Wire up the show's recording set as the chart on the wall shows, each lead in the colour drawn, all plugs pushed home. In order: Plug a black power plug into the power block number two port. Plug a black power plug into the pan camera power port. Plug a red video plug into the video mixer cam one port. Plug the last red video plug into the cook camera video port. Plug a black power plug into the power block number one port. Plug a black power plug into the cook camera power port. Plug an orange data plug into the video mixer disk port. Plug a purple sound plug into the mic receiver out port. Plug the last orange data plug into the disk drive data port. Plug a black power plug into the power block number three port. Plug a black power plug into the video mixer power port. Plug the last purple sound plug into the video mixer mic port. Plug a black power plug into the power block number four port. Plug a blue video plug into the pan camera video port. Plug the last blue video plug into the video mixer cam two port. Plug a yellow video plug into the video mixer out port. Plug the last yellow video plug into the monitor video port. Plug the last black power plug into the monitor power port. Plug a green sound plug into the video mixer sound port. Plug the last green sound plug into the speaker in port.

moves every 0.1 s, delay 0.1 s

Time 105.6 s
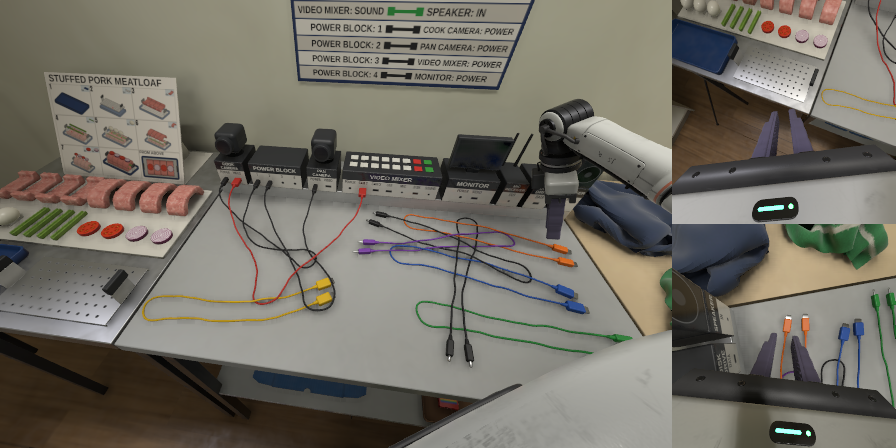C545 R636617355534592482454500411027e623554293 L387589287482587547593500536020e375538184 E478545

R513510491
R515513490500501500500
R512514492
R506515495
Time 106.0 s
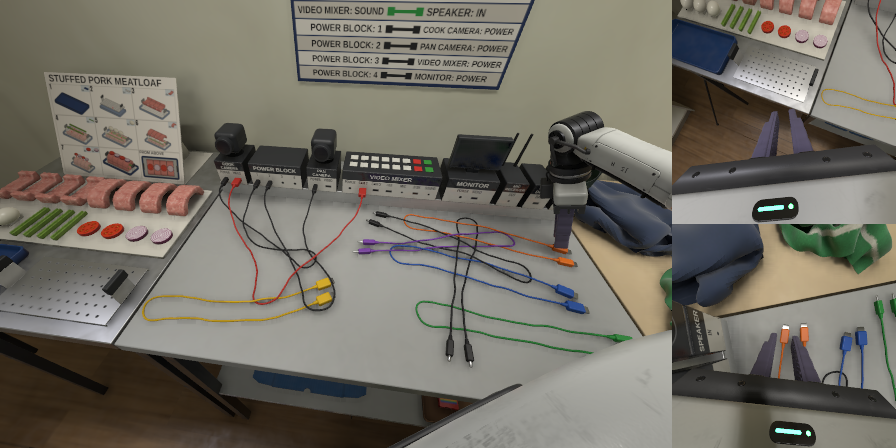C545 R641622351534592482452500412027e626553289 L387589287482587547593500536020e375538184 E478545

R502512498
R501508500
hold
hold
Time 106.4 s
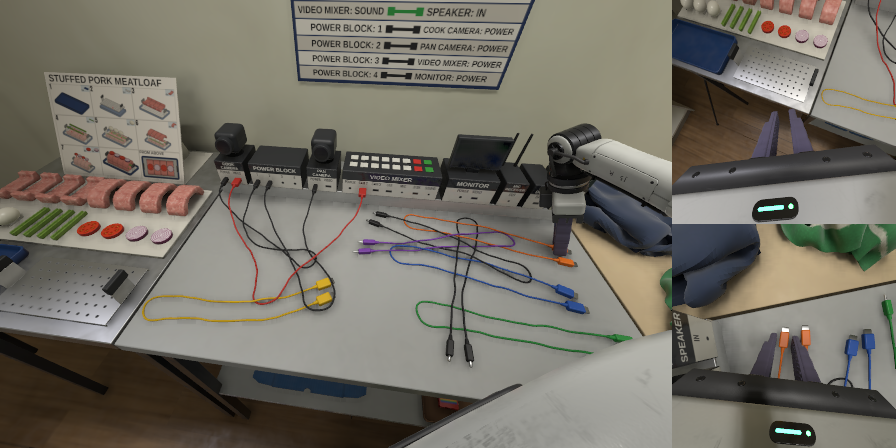C545 R642626350534592481452500412027e626554289 L387589287482587547593500536020e375538184 E478545

R500500500500500500473
hold
hold
hold
hold
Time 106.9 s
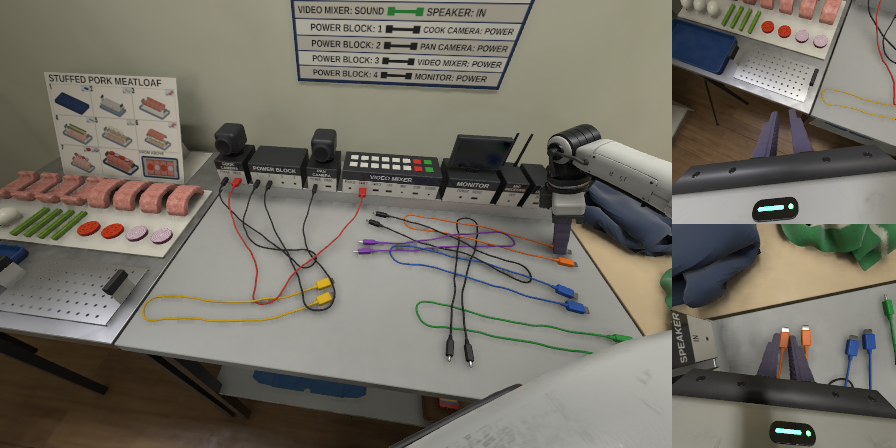C545 R642626350534592481452500412016e626554289 L387589287482587547593500536020e375538184 E478545

hold
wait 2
R498492501
R496483502
R494474503500498500500
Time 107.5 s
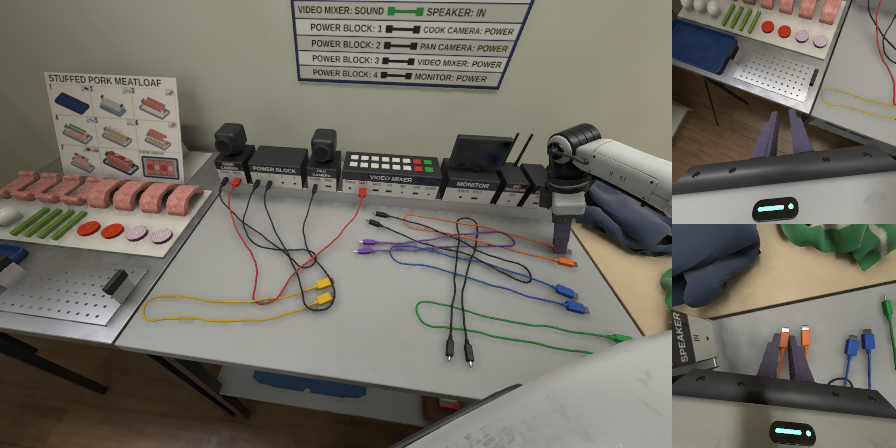C545 R642625350534592481452500412016e626554289 L387589287482587547593500536020e375538184 E478545

R494470504499493500500
R497476504499483500500
R500486504500473500500
R503493504500466500500
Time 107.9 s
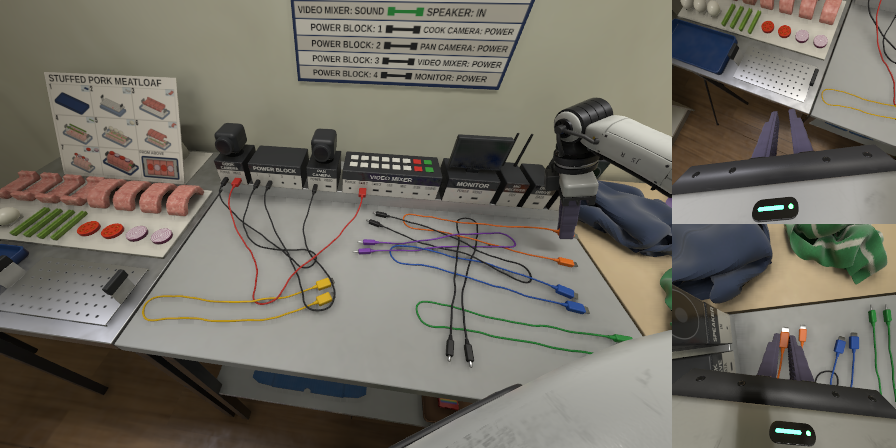C545 R640614352536592486464500407016e627550288 L387589287482587547593500536020e375538184 E478545

R503495504500463500500
R502495504500463501500
R502495504500462501500
R502496504500462501500
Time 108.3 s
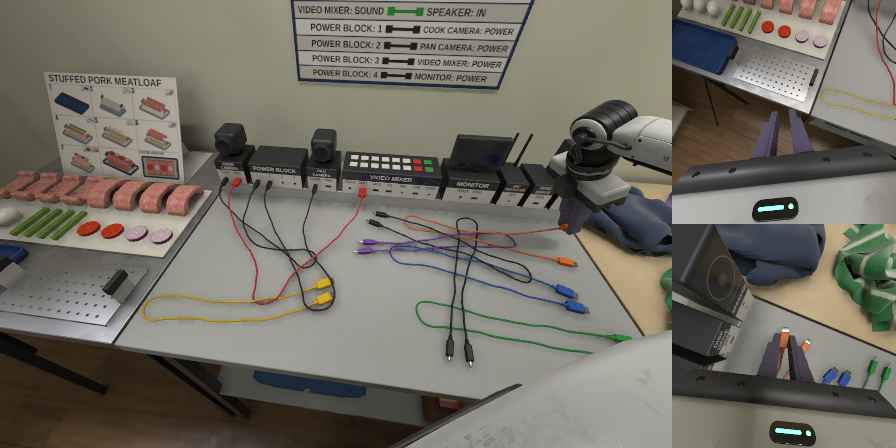C545 R641611354539592507517500402016e634539277 L387589287482587547593500536020e375538184 E478545

R501496504500462501500
R500495503500462501500
R500495503500462500500
R500495503500462500500e502484481
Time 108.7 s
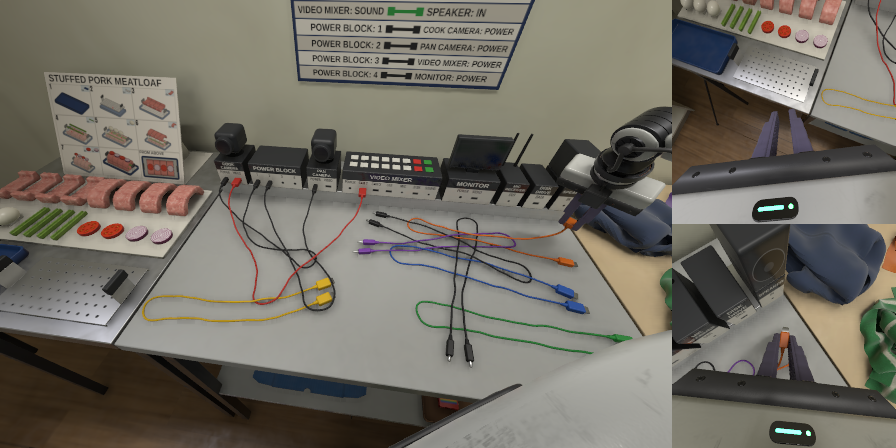C545 R642609356528592527569500427016e637525267 L387589287482587547593500536020e375538184 E478545

R498495503500463500500e502491484
R490494503500468500500e502497489
R479494504500475500500
R463493507500485500500
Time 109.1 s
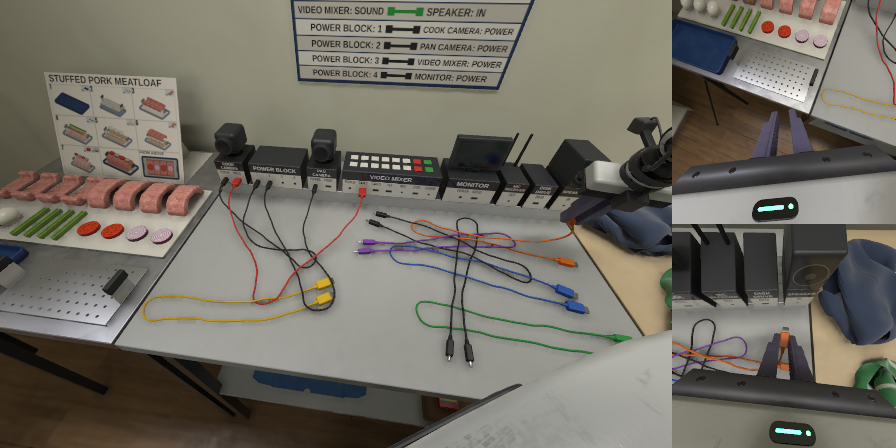C545 R640607357511592538596500473016e637520261 L387589287482587547593500536020e375538184 E478545

R449494510
R443496511
R441498511
R441500511
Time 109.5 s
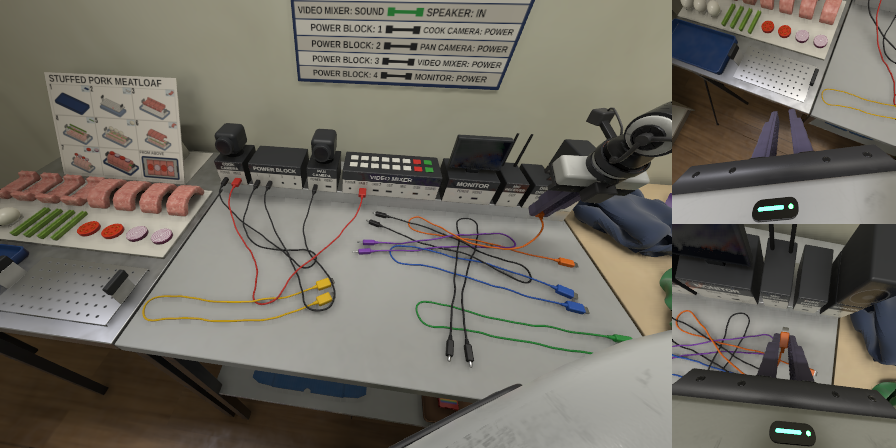C545 R620604361506592539599500486016e637524265 L387589287482587547593500536020e375538184 E478545

R442500511
R442500511
R441499512
R441500512
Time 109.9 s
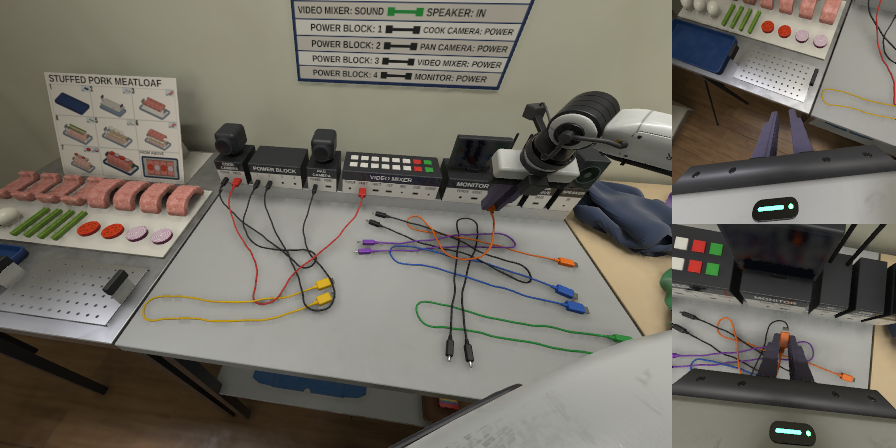C545 R594604366506592538599500486016e634540279 L387589287482587547593500536020e375538184 E478545

R442500512e467536538
R444502511e464526536
R449503512
R465511514
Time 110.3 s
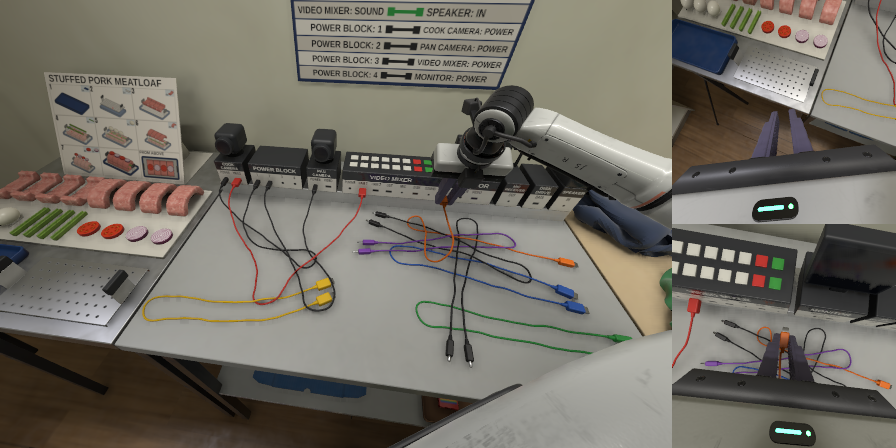C545 R569604371506592538599500485016e619557296 L387589287482587547593500536020e375538184 E478545

R482517515
R494517513501499501500
R500514509
R501507505
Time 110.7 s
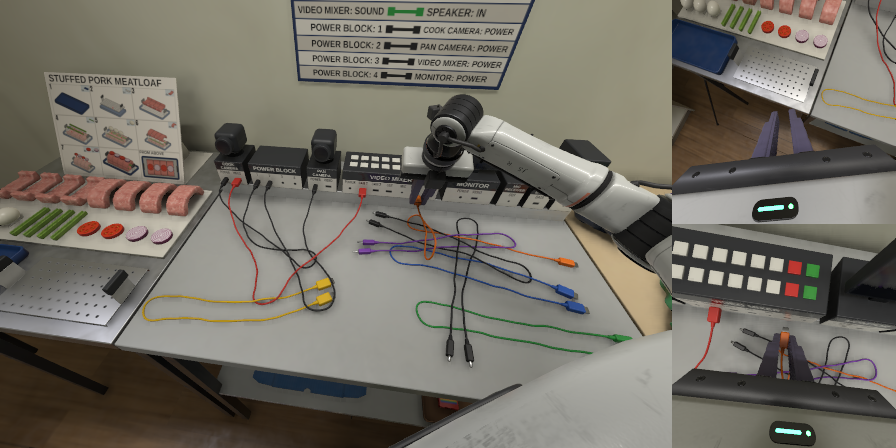C545 R558610377506592538599500486016e610562303 L387589287482587547593500536020e375538184 E478545

hold
R500500500
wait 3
R500500501
R501502505
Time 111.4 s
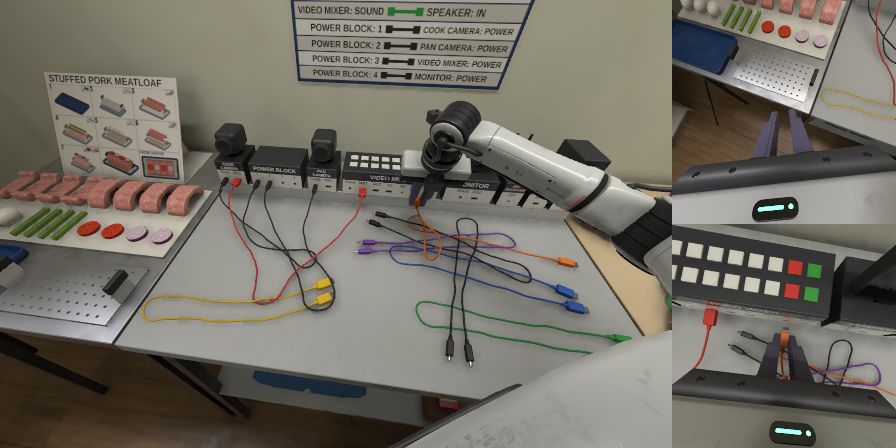C545 R559612379505592539599500486016e610563302 L387589287482587547593500536020e375538184 E478545

R501503510
R501502511
R501500510
R501499509
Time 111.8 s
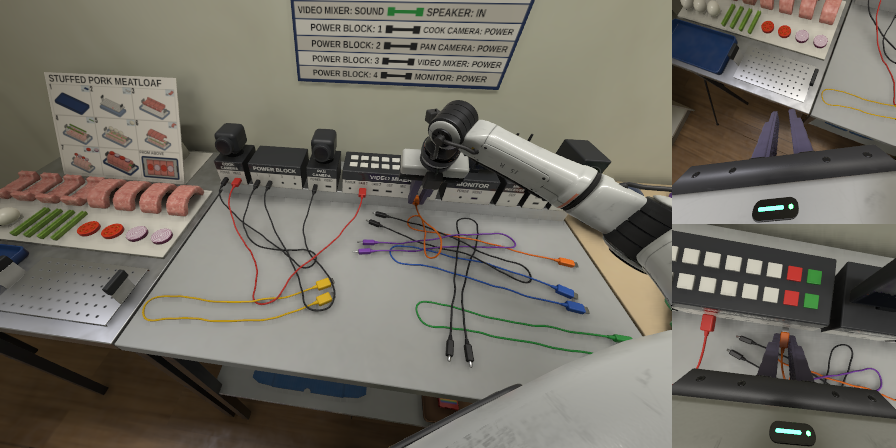C545 R559613382505592539599500486016e608563304 L387589287482587547593500536020e375538184 E478545

R501500511
R501501512
R501501514
hold
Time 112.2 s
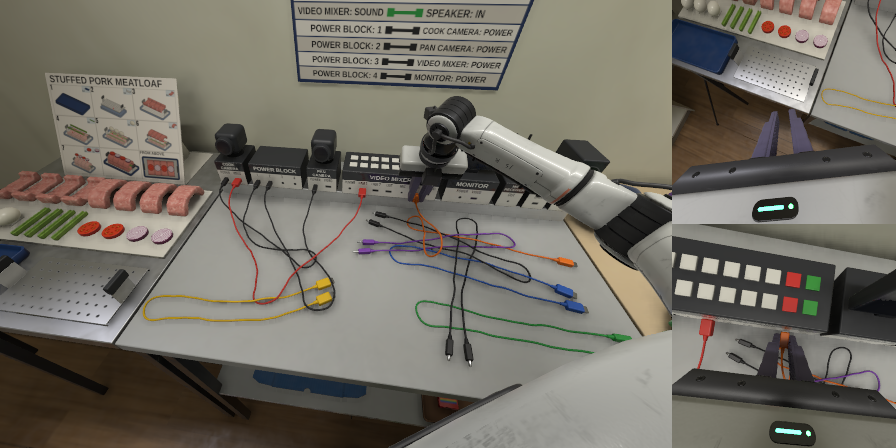C545 R560613385506593537599500486016e606563306 L387589287482586547593500536020e375538185 E478545

hold
R500501505
R499501501
R499500500
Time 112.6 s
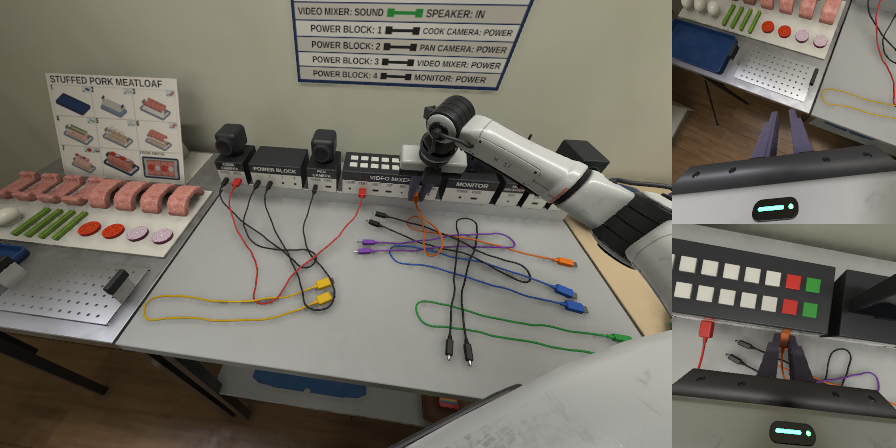C545 R560613385506593537599499486016e606563306 L387589287482586547593500536020e375538185 E478545

R499500500
hold
hold
R500500503
R500500507
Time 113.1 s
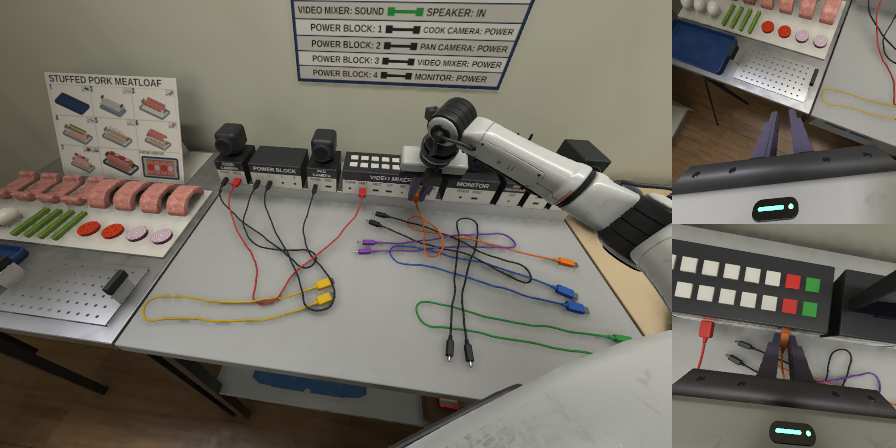C545 R560613384506592539599500486016e607563305 L387589287482587547593500536020e375538184 E478545

R501500510
R501500512
R502501513502500500500
R502501512
